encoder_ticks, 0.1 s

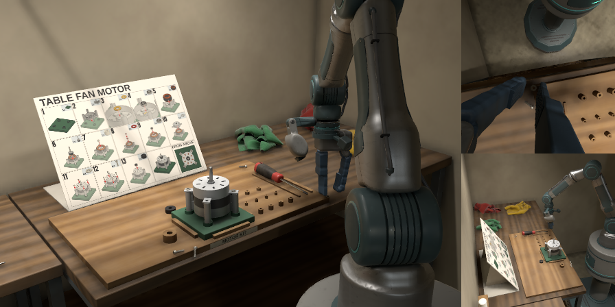R joints 31 24 113 1 51 -8, 417 -234 37, -12 9 -99, 41 91 3, 24. Torso joints 52. Base. Camera -441 611 579, 78 -51 -35, -56 -83 -2
2406,2325,3332,2056,2632,1958,24,52,0,0,2048

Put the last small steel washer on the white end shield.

2387,2365,3274,2011,2733,1828,21,52,0,0,2048
